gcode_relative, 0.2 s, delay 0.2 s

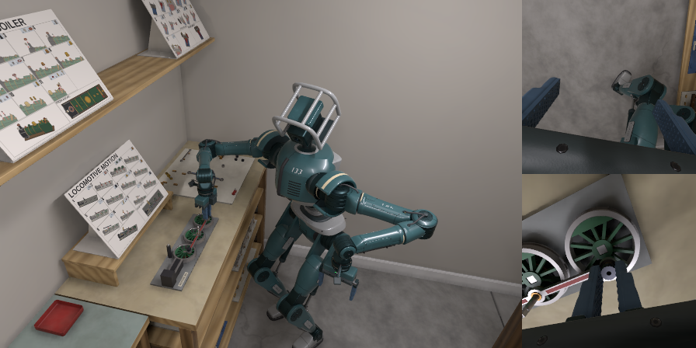R 416 -179 60, 0 -1 -100, -84 -55 0, 16. L 189 420 33, 0 0 -100, 42 -91 0, 110. Base. Camera 936 1023 1107, -47 -70 -54, -84 54 2

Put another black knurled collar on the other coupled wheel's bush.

T1 G91 G1 X0.4 Y0.3 Z-0.2 A0.0 B-0.1 C-23.6 S6.6
